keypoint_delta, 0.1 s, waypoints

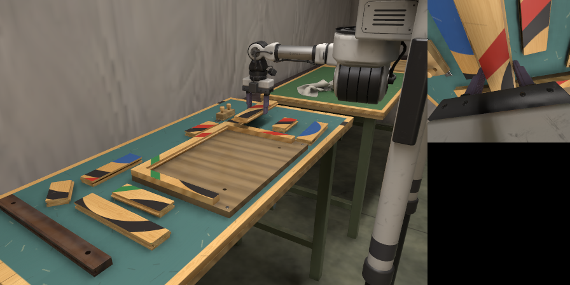R 158 414 1302, 0 100 1, 82 0 -57, 59. Base. Camera 488, -1 39 92, 100 3 0

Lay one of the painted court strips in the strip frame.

R430500400508500495492500505 B500500500
